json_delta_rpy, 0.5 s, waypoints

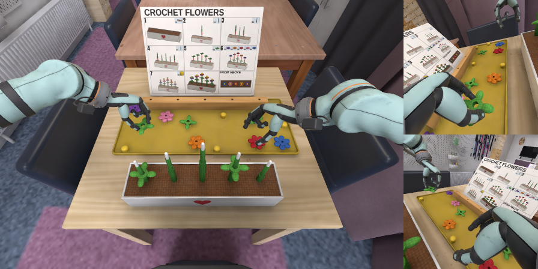R 475 -128 880, -22 49 -84, 91 41 0, 28, tips 13 12 105, 13 68 106, 6 37 62. L 539 171 839, -29 -25 -92, -67 75 0, 12, tips 13 -22 104, 13 -57 106, 5 -37 57. Base. Head 0 40. Camera 206 0 1253, 58 0 -81, 0 -100 0

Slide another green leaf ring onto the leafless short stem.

{"right": {"position": {"x": 75.5, "y": -45.2, "z": -49.9}, "rotation": {"roll": -0.6, "pitch": 0.0, "yaw": -20.5}, "grip": 0.35, "thumb": {"thumb_x": 0.0, "thumb_y": 0.5, "thumb_z": 0.0}, "index": {"index_x": 0.0, "index_y": 0.2, "index_z": 0.0}, "middle": {"middle_x": 0.0, "middle_y": 0.6, "middle_z": -0.3}}, "left": {"position": {"x": -69.1, "y": -45.8, "z": 80.3}, "rotation": {"roll": -0.2, "pitch": 0.7, "yaw": 1.9}, "grip": 0.00, "thumb": {"thumb_x": 0.0, "thumb_y": -7.0, "thumb_z": -2.0}, "index": {"index_x": 0.0, "index_y": 7.0, "index_z": -2.0}, "middle": {"middle_x": 0.0, "middle_y": -1.0, "middle_z": -2.0}}}
